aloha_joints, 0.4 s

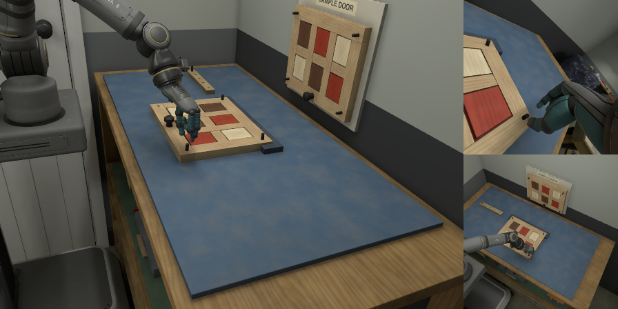R joints -89 -21 -122 116 -70 38 83, 384 -313 77, 0 0 -100, 34 -94 0, 13, tips 13 21 104, 12 58 106, 6 37 62. Torso joints 524. Base. Camera 147 -1075 482, 36 79 -49, 92 -39 6
[-1.560, -0.375, -2.122, 2.033, -1.219, 0.669, 1.456, 0.17, 0.013, 0.021, 0.104, 0.012, 0.058, 0.106, 0.006, 0.037, 0.062, 0.524, 0.000, 0.000, 0.000]

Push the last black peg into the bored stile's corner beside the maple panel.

[-1.563, -0.373, -2.123, 2.036, -1.223, 0.669, 1.464, 0.16, 0.013, 0.021, 0.104, 0.013, 0.058, 0.105, 0.006, 0.037, 0.062, 0.524, 0.000, 0.035, 0.000]
